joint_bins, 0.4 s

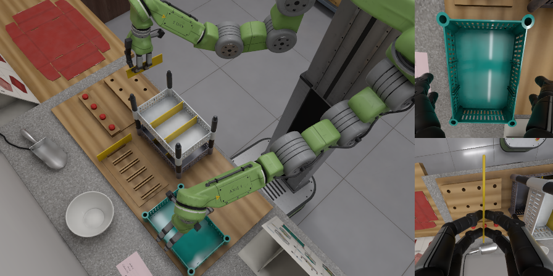R joints 32 0 66 60 122 154 -5, 507 -428 211, 20 0 -98, -3 100 0, 0, tips 19 -6 145, 18 6 146, -18 5 146, -18 -7 145. L joints -7 36 30 29 42 -115 52, 656 108 87, 1 -7 -100, -99 -11 0, 126, tips 18 93 134, 18 -92 135, -18 -91 136, -18 92 136. Torso joints 842. Base. Camera 822 337 1184, -32 -36 -88, -82 57 6

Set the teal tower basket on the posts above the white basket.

128 128 128 128 128 128 128 0 128 128 128 128 128 128 128 128 128 128 128 128 128 131 119 127 122 138 122 255 128 132 126 128 120 123 128 119 123 128 137 123 128 128 128 128
